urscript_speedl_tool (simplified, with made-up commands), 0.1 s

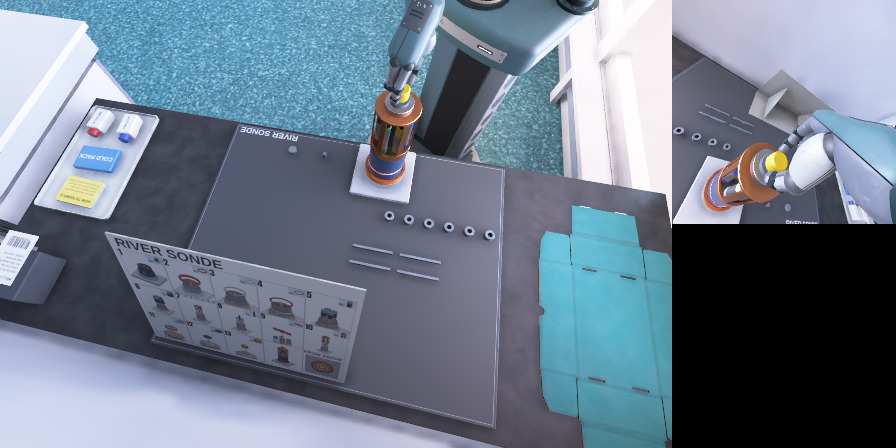R 107 429 418, 0 100 0, -56 0 -83, 19, tips 15 22 124, 15 69 125, 6 43 73. Base. Camera 732, -2 93 36, 100 2 0

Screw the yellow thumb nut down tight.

speedl(in_tool([0.000, 0.000, 0.000, 0.00, 0.00, 0.00]), a=5)
rq_move(218)
set_thumb([0.001, 0.021, 0.003])
set_index([0.001, -0.026, -0.004])
set_middle([0.000, 0.000, 0.000])
set_base([0.000, 0.000, 0.00])
